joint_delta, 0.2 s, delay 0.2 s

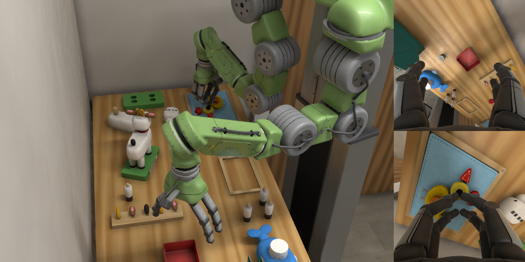R joints 80 -38 39 109 124 143 32, 124 -427 57, 0 0 -100, 98 21 0, 2, tips 19 -8 147, 18 10 147, -18 8 147, -18 -8 147. L joints 6 -8 95 30 109 161 -135, 513 241 251, -1 0 -100, 53 -85 -1, 126, tips 18 74 147, 18 -74 147, -18 -74 147, -18 74 147. Torso joints 749. Base. Camera 832 943 1115, -35 -71 -62, -90 44 0

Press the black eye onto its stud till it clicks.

R501511475500520473519498t500520490i500471485m500472486r500527486 B500500500
